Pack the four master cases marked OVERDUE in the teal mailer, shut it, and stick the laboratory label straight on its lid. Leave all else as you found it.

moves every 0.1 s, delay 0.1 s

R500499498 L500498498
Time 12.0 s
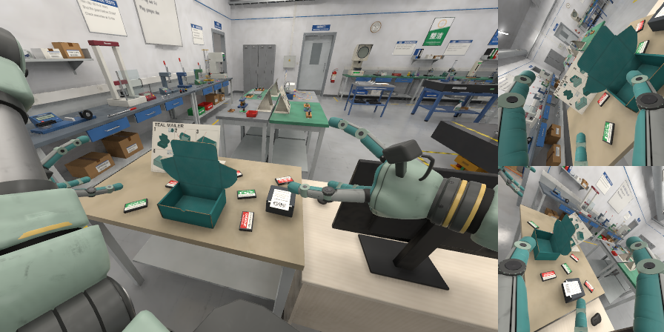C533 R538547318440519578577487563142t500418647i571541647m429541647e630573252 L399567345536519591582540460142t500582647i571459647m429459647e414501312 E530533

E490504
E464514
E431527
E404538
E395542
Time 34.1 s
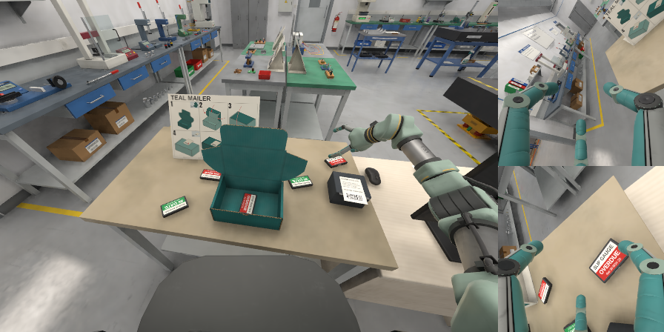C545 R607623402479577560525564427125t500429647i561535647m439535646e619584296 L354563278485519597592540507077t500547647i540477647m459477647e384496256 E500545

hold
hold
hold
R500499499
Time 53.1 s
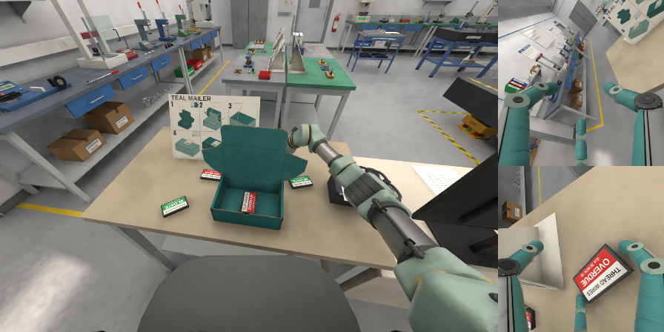C545 R534638410459576550548565441124t500430647i561534647m439534647e582593314 L354563278485519597592540507077t500547647i540477647m459477647e384496256 E500545

Rt500504500i496499500m504499500
R501500499t500512500i489495500m511495500
R501496499
R501490498t500509500i495498500m509496500e499499501
R501480498t500498500i496498500m503499500
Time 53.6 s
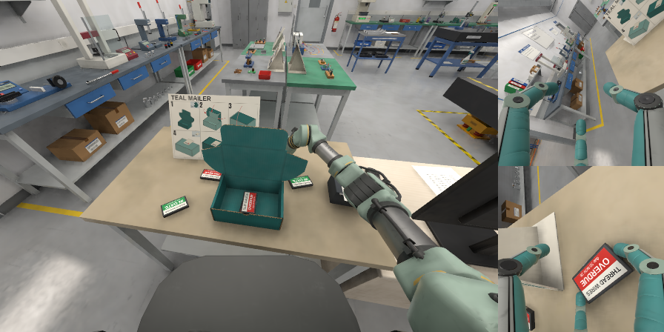C545 R534639410460577550548564440107t500440647i554531646m446531647e582593314 L354563278485519597592540507077t500547647i540477647m459477647e384496256 E500545

R501473498t500504501i483491500m516491500
R501471499t500517500i467482497m531483497
R501472499t500529497i456476491m543477491
R501479499t500523497
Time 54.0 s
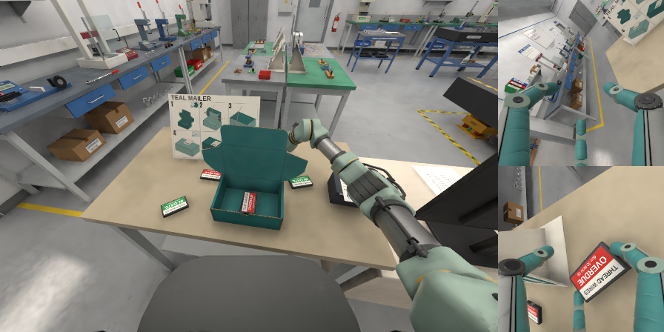C545 R534632410459576551548565441094t500451648i553523647m447523647e583592314 L354563277485519597592540507077t500547647i540477647m459477647e384496256 E500545

Rt500507499i463489493m537488494
Rt500478501i497512500m503510500
Ri498515500m503513500
Ri497515500m504514500
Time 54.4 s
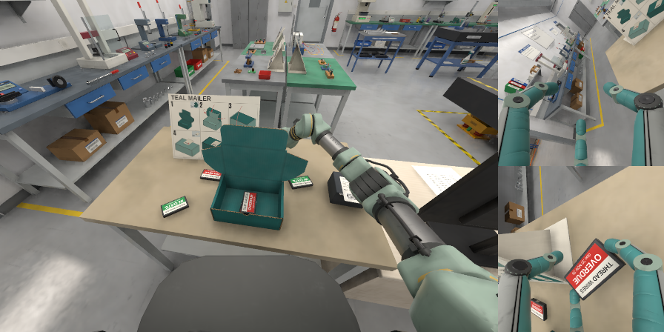C545 R534628410460576550548565440090t500455647i553520647m446520646e584589315 L354563277485519597592540507077t500547647i540477647m459477647e384496256 E500545

Ri495510500m506509500
Ri493506499m507506500
Ri492503500m508503500
Ri491500500m508500500
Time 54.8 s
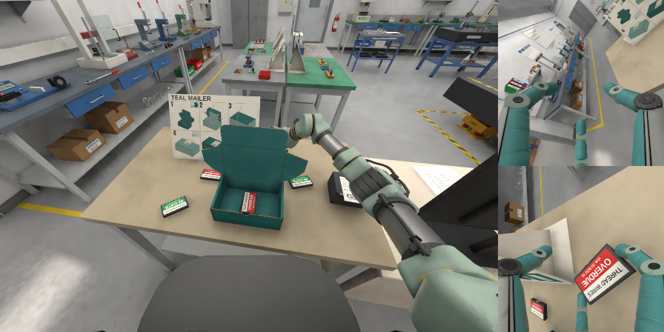C545 R534628410459576550548565441107t500443646i554535646m447534646e584589315 L354563277485519597592540507077t500547647i540477647m459477647e384496256 E500545

Ri490497500m509497500
Ri489496500m510496500
Ri489495501m511495501
Ri488494501m512494501 L501499498
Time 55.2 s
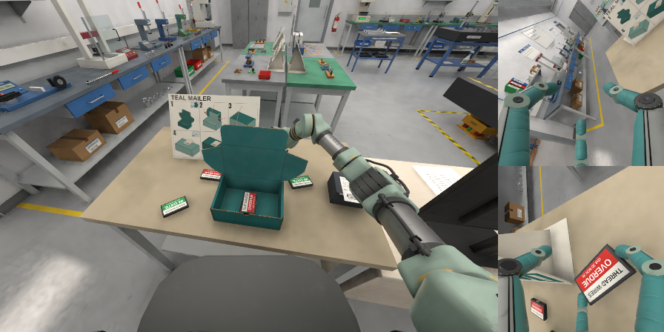C545 R534628410459576550548565440106t500443646i554534645m446534646e584589315 L354563277485519597592540507077t500547647i540477647m459477647e384496256 E500545

Ri487494501m513494501 L501500497499500500500
Ri486494501m513494501 L501501495497500501500
Ri486494501m514494501 L500502493495500501500
Ri485495500m515495500 L500503491493500502500
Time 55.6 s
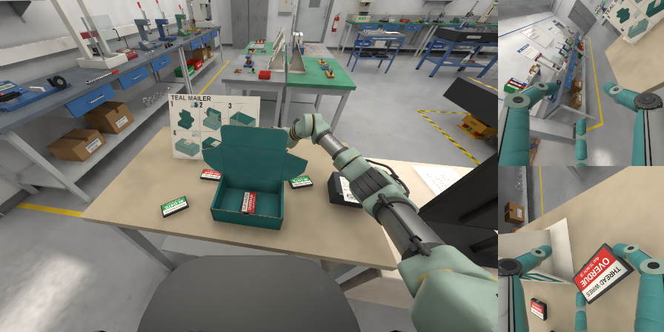C545 R534628410459576550548565440104t500443646i553530646m447530646e584589315 L354563277485520597592540506077t500547647i540477647m459477647e384496256 E500545

Ri484495500m516495500 L499504490492500502500
L499505487490500502500
Ri483496500m517496500 L499506485489499502500e501508519
Ri482496500m518496500 L499507482486499502500e501509522
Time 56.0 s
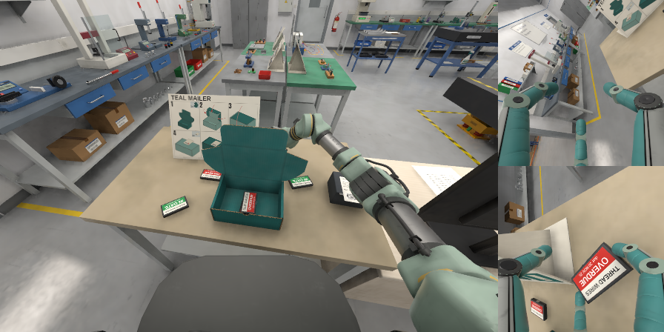C545 R534628410459576550548565440102t500443646i553529646m447529646e584589315 L353565274484528595591542502077t500547647i540477647m459477647e384497258 E500545

Ri481496500 L498507480485499503500e501511525
Rm519496500 L498507478483500503500e501512525
Ri480496500m520496500 L498506476481500504500e502513526
Ri479496500 L498505474479500504500e503515528
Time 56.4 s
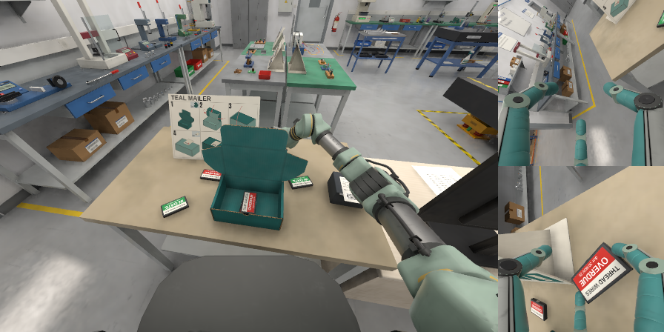C545 R534628410460576550548565440102t500443646i553529646m447529646e584589315 L353568268483542589590544496077t500547647i540477647m459477647e385499264 E500545

Rm521496499 L499503471477500504500e503516530
Ri478496499m522496499 L499501470475500504500e503519531
Rm523496499 L500498469474500504500e503521532
Ri477496499 L500495468472501504500e504523533
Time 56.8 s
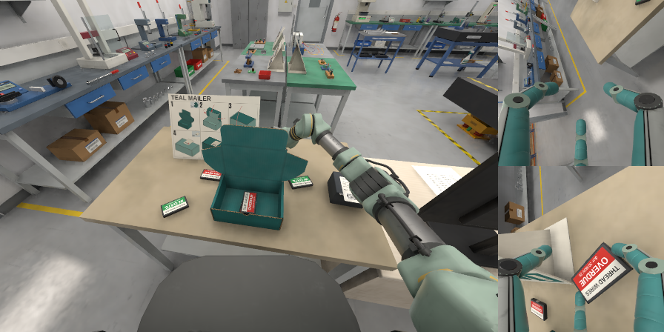C545 R534628410459576550548565440102t500443646i553528646m447529646e584589315 L352570260481562576588546485077t500547647i540477647m459477647e385503272 E500545

Ri476496499m524496499 L500492467471501504500e504526533
Rm525496499 L501488467469501504500e504529534
Ri475496499 L502484468468500504500e504532534
Ri474496499m526496499 L503480469466500504500e505535535
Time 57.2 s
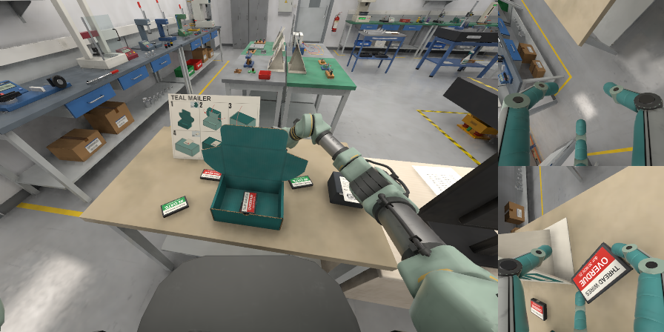C545 R534628410459576550548565440102t500443646i553529646m447529646e584589315 L351569249478581554586543471077t500547647i540477647m459477647e386510281 E500545

L505476471465500504500e505539534
Ri473496498m527496498 L506472474463500504500e505543532
Rm528496498 L507467478462500504500e506545531
Ri472497498 L508463483461500504500e506549530
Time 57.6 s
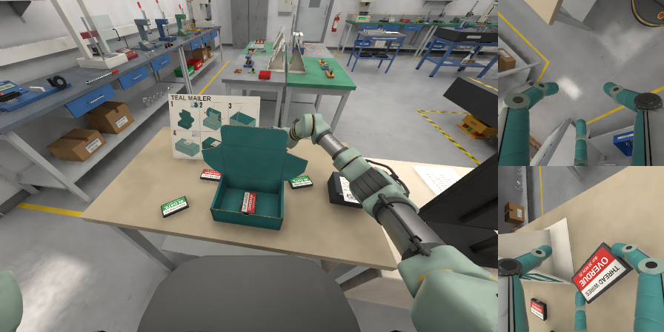C545 R534628410459576550548565440102t500443646i553529646m447529646e584589315 L352563240474594521584533456077t500547647i540477647m459477647e387521290 E500545

Ri471497498m529495498 L510460489460500504500e506550526
L512458494459500504500e505556524
Ri470496497m530495497 L514456501458500504500e506557521
Rm531495497 L514456507457500504500e504561516
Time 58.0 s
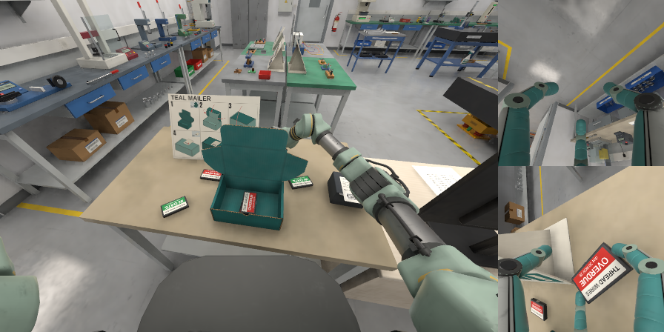C545 R534628410459576550548565440102t500443646i553529646m447529646e584589314 L355551235470594481583515446077t500547647i540477647m459477647e388535298 E500545

Ri469496497 L514456513456501505500e503563511
Rm532494497 L513456518455502506500e499564503
Ri468496497 L511457523454503506500e495564495
Ri467496496m533494496 L508457527453505505500e490562486
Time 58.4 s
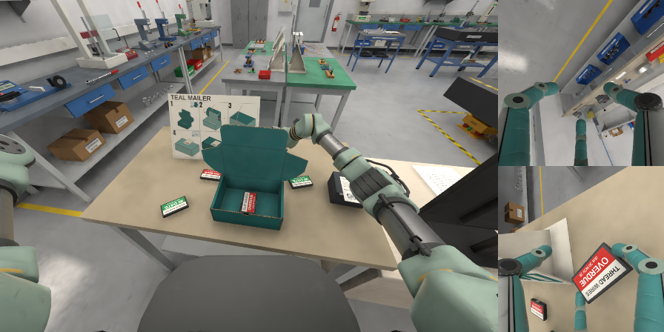C545 R534628410459576550548565440102t500443646i553529646m447529646e584589314 L358537238465573442582494443077t500547647i540477647m459477647e388553301 E500545

Rm534494496 L504459532451507504500e484559476
Ri466495496 L501461536449509503500e480556467
Rm535494496 L498465542446509500500e476549459
Ri465495495 L497469549444509497500e474542453
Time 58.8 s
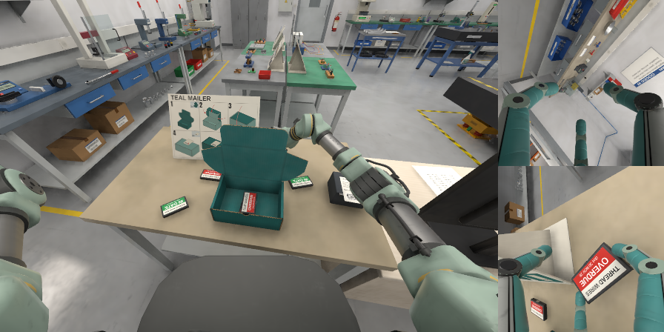C545 R534628410459576550548565440102t500443646i552529646m447529646e584589314 L359524247457534416579468447077t500547647i540477647m459477647e384571295 E500545

Rm536494495 L498475556441506494500e473535448
Ri464495495m537494495 L502483564437502490500e473527445
L511493568434495487500e475519446
Rm538493495 L523503564437485485500e480512454
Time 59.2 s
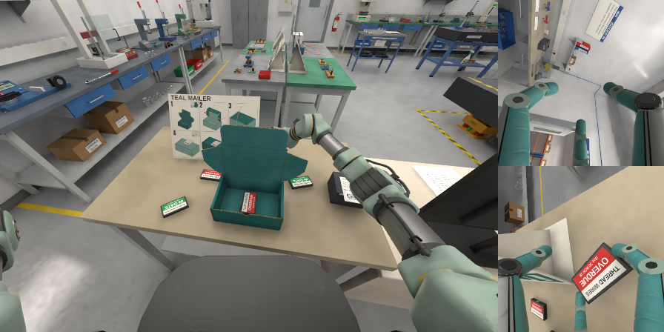C545 R534628410459576550548565440102t500443646i552529646m447529646e585589314 L359515265452482414573437473077t500547647i540477647m459477647e376583280 E500545

Ri463494494 L536510554445476485500e487507468
Rm539493494 L547514541457469487500e493504481
Ri462494494 L555515529469465489500e498503493
Rm540493494 L560517520479463491500e501502501
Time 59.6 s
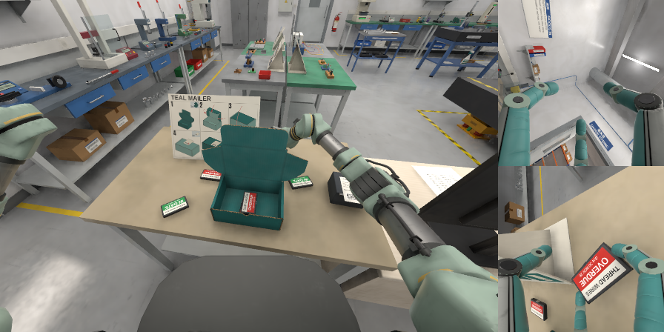C545 R534628410459576550548565441102t500443646i552529646m447529646e585589314 L369517282465441427561427530077t500547647i540477647m459477647e370586267 E500545

Ri461494493m541493494 L563518513487462492500e503502506
L565520508494463493500e505501511
Ri460494493m542492493 L566523505499463494500e506501513
L566526502504464495500e507501514
